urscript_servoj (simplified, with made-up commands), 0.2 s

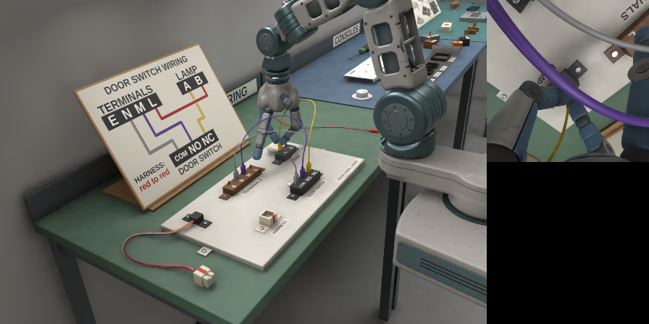R joints -7 3 11 115 0 54 -6, 561 41 70, 1 0 -100, 99 16 1, 0, tips 0 -7 155, 107 0 152, 0 11 156, -99 0 155. Torso joints 557. Base. Camera -187 861 601, 65 -60 -47, -70 -71 -8
servoj([-0.1161, 0.0477, 0.1836, 2.0156, 0.0066, 0.9372, -0.1019])
rq_move(255)
set_thumb([0.000, -0.007, 0.155])
set_index([0.107, 0.000, 0.152])
set_middle([0.000, 0.011, 0.156])
set_ring([-0.099, 0.000, 0.155])
set_torso([0.557])
set_base([0.000, 0.000, 0.0000])

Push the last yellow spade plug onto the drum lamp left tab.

servoj([-0.1185, 0.0469, 0.2028, 2.0273, 0.0055, 0.9170, -0.0987])
rq_move(254)
set_thumb([0.000, 0.006, 0.147])
set_index([0.105, 0.000, 0.153])
set_middle([0.000, -0.013, 0.141])
set_ring([-0.097, 0.000, 0.155])
set_base([0.000, 0.000, 0.0003])
